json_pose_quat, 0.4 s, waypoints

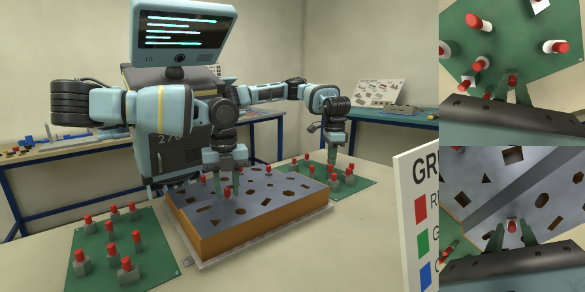R 490 -16 95, 0 1 -100, 37 93 0, 34. L 440 472 47, 0 0 -100, -77 64 0, 15. Base. Camera 945 -258 378, -85 43 -29, 47 88 -7
{"right": {"position": [0.490, -0.016, 0.095], "rotation": [0.003, -0.188, -0.982, -0.002], "gripper": 0.034}, "left": {"position": [0.440, 0.472, 0.047], "rotation": [0.001, 0.426, -0.905, -0.001], "gripper": 0.015}, "base": [0.000, 0.000, 0.000]}

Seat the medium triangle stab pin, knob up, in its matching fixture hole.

{"right": {"position": [0.489, -0.017, 0.109], "rotation": [0.003, -0.165, -0.986, -0.002]}, "left": {"position": [0.441, 0.469, 0.087], "gripper": 0.011}}
